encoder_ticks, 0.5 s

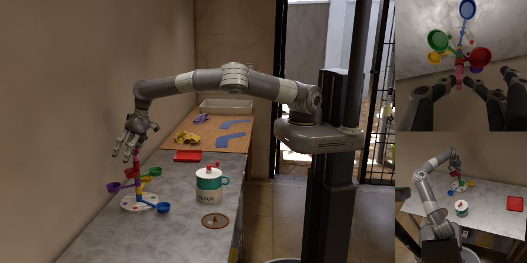R joints -27 70 -69 73 -93 -73 106, 791 -119 282, 23 -13 -96, 59 81 3, 13, tips 0 -22 176, 30 95 176, 0 14 177, -30 95 176. Torso joints 912. Base. Camera 708 1321 802, -13 -94 -30, -99 15 -2
1737,2843,1261,2882,992,1219,3256,13,0,-22,176,30,95,176,0,14,177,-30,95,176,912,0,0,2048

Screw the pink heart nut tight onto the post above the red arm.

1881,2854,1365,2637,968,959,3447,72,0,-56,174,30,121,160,0,41,178,-30,121,160,912,0,0,2048
